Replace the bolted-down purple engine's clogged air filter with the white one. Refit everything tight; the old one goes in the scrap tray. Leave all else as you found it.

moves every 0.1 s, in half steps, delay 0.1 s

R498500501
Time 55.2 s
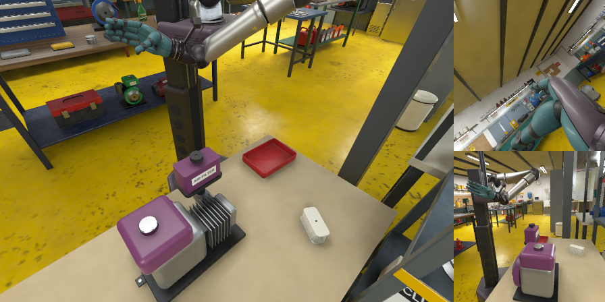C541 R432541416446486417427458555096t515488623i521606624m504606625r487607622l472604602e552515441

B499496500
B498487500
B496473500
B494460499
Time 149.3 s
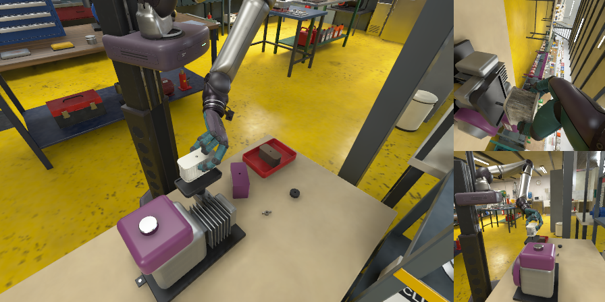C541 R483601357438557446565499424038t515515624i523569625m506569625r490543556l478542551e535500440

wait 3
R496500499
hold
hold
R498500501
hold
R498500501
R498502501
R498510501
R497520499e506522500
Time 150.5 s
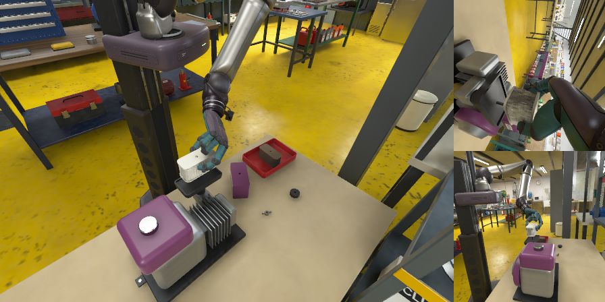C541 R483602357438557446565499424038t515515624i523569625m506569625r490543556l478542551e535501440

R496530499503500501500e506536498
R498536501e505540496
R498534501
R498528501
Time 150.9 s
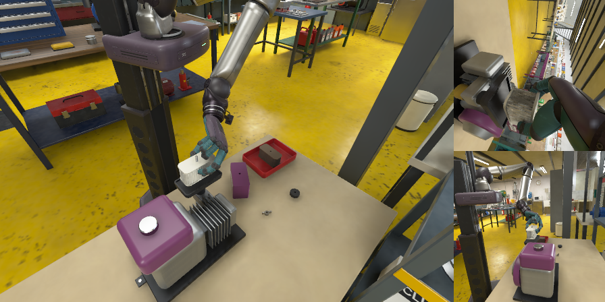C541 R483607357438557446565500424038t515515624i523569625m506569625r490543556l478542551e536507439

R497520499
R498514501
R498508501
hold
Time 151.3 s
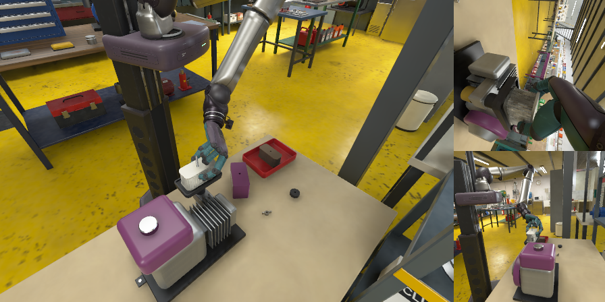C541 R483611357438557446565500424038t515515624i523569625m506569625r490543556l478542551e536509438

hold
Rt501518497i499492498m500491497
Rt500506499i500497499m500497499
Rt500499500i500501500m500501500
Rt500497500i500503500m500503500
Rt500495500i500505500m500505500
Rt501486500i500520500m500521500r500498503l500498503
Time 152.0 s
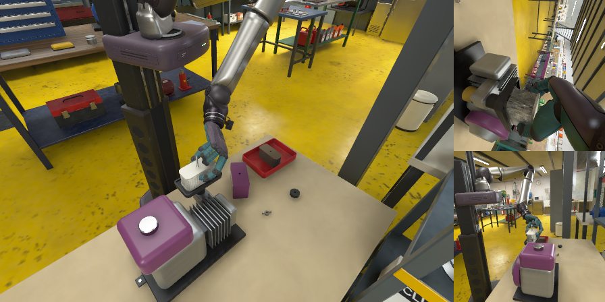C541 R483611357438557446565500424045t514512624i523572625m506571625r490543556l478542551e536510438

Rt501489500i500517500m500518500r500497504l500499503
Rt501496500m500513500r500499505l501498506
Rt500502500m500503500r500499503l501499503
Rl501498504
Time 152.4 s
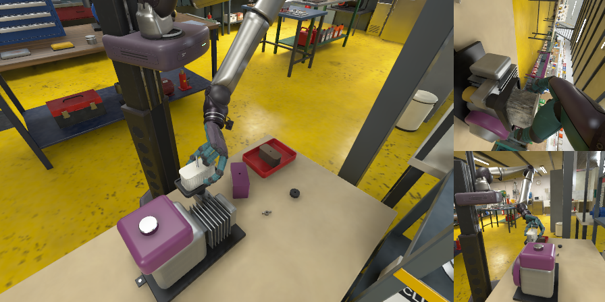C541 R483611357438557446565500424070t515503624i523588625m506589625r490541561l478540556e536510438

Rt500502500r500500502
Rr500500502l500499502
R498496501r500500502l500500502
R501484504r500500502
R507466508r500500502
R516440516r500500502e491436538
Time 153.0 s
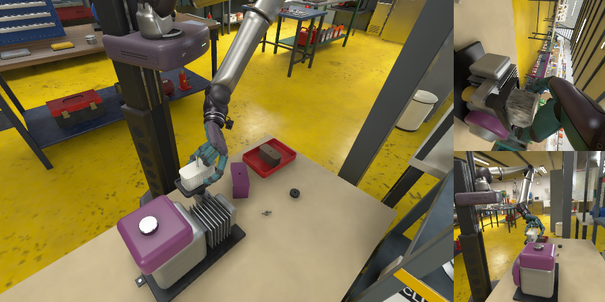C541 R483610357438557446565500424069t515505624i523588625m506589626r490540564l478539559e536507440

R528424521501500497500e483418554
R558434517506504492500
R587460510509510482500
R608498501513514475500e485456532
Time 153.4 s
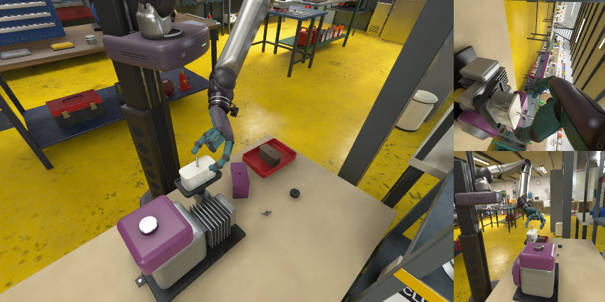C541 R490598360439560448565500424069t515505624i523588625m506589626r490540566l478539559e533492448

R612528496516516470500e495486512
R603546493518518465500e502504487
R589556490518520463500
R572560490519520462500
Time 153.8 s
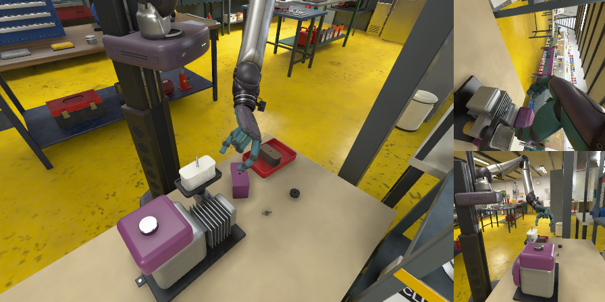C541 R510604360447575461556496417069t515505624i523588625m506589626r490540566l478539559e532491448

R562564491519520462500
R554566491519520462500
R548570493518520463500
R542576493517520461500e474510372
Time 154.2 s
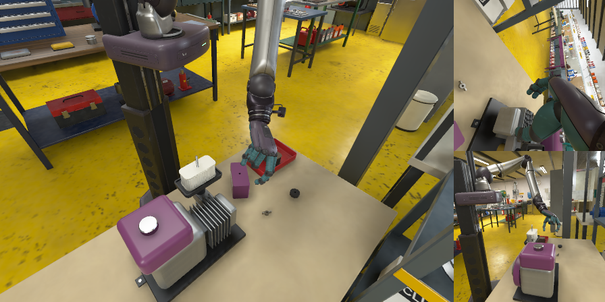C541 R522616359461589476544495410069t515505624i523588625m506589626r490540566l478539559e532493435

R537584492517518461500e459516345
R535596491519518460500e442532325
R531606492519518462500e430558325
R523616495518518465500e417582331
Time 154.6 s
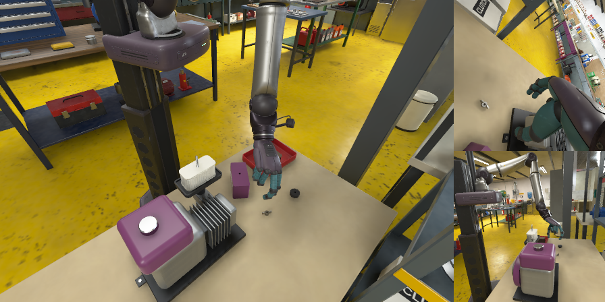C541 R530632359481598490532496405069t515505624i523588625m506589626r490540566l478539559e524499407

R515616495515516468500e407604345
R508604498511512475500e410606375
R501584497507508483500e423592411
R498552501503504491500e450562449
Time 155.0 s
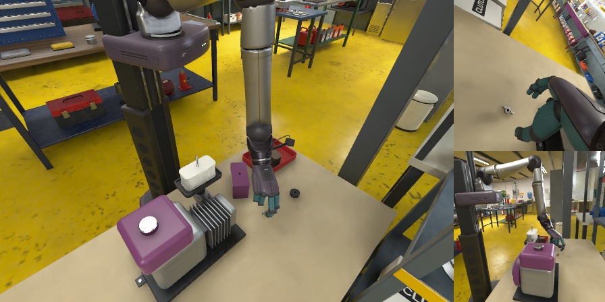C541 R533652358497600499522500403069t515505624i523588625m506589626r490540566l478539559e509516384

hold
hold
hold
hold
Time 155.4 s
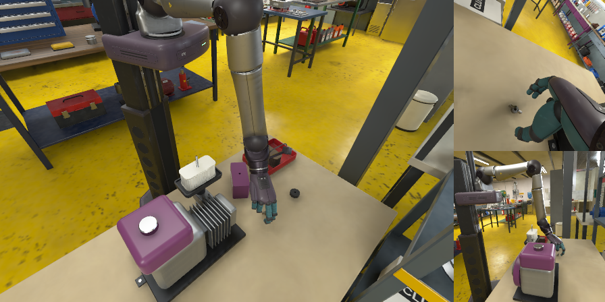C541 R533657358500600500521500402069t515505624i523588625m506589626r490540566l478539559e506519381

hold
hold
hold
R501498502
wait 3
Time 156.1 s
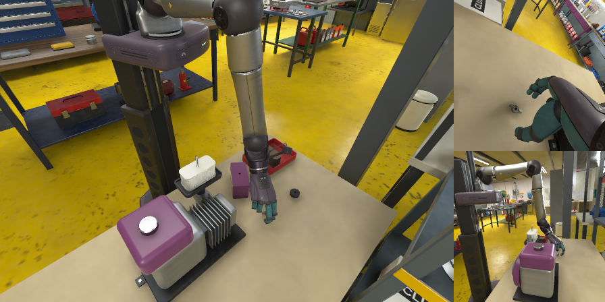C541 R534657358500600500521500402069t515505624i523588625m506589626r490540566l478539559e506519382

hold
Ri500501500m500499500
Rt500496501i498505501m500487496
Rt500490500i495511500m499465480
Rt500485499i493514499m500459462
Rt500487498i494512498m500469458
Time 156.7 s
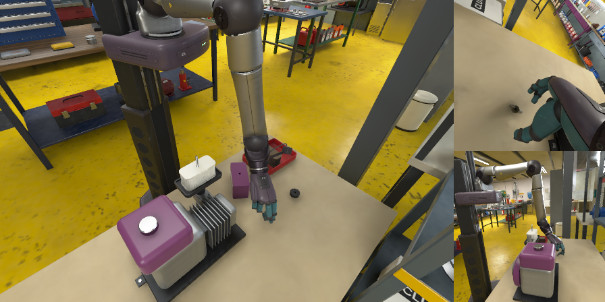C541 R534657358500600500521500402066t515496624i519599625m505556607r490540566l478539559e506519382

hold
hold
Rm501499494
Rm501500495
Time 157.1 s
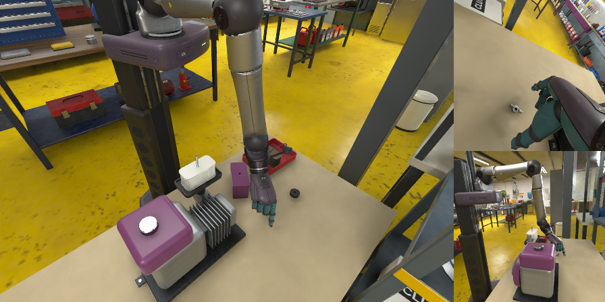C541 R534657358500600500521500402071t515488623i515606624m506543578r490540566l478539559e506519382

hold
hold
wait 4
R500514500499504498500t500513502i499493502e488520489
R499528498499508498500t500518502i499488502e481538485
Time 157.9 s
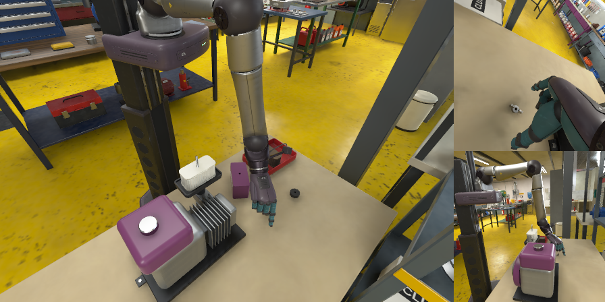C541 R534657358500600500521500402071t515488623i515606624m507543574r490540566l478539559e506520381

R497534499500508500500e478544484
R499526498500506500500t500511500i500488500e489534493
R498518501t500511500i500490500e495520497
R498508501t500513500i500490500e503510503
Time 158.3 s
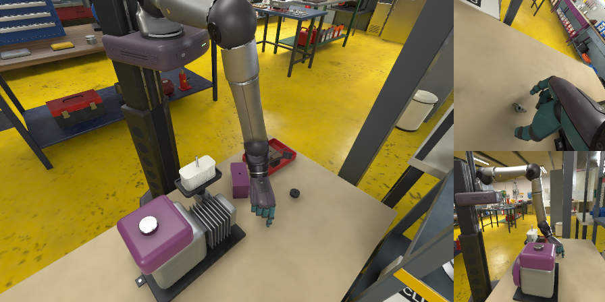C541 R534662358500600500517500401045t515507625i515591626m507543574r490540566l478539559e503526379

Rt500512500i500489500
Rt500510500i500489500
Rt500501500i500489500
Rt500502500i500495500
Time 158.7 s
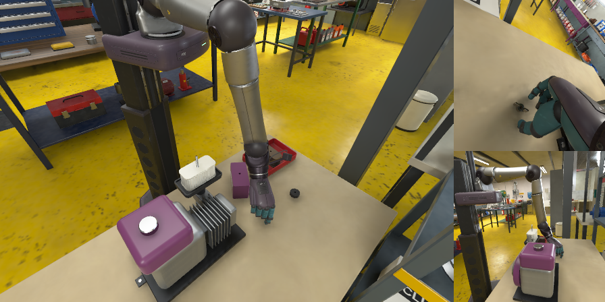C541 R534663358500600500517500401025t515520625i515578626m507543574r490540566l478539559e503526380

Rt500503500i500494500
R500498500i500493500
Rt500505500
Rt500505500i500493500
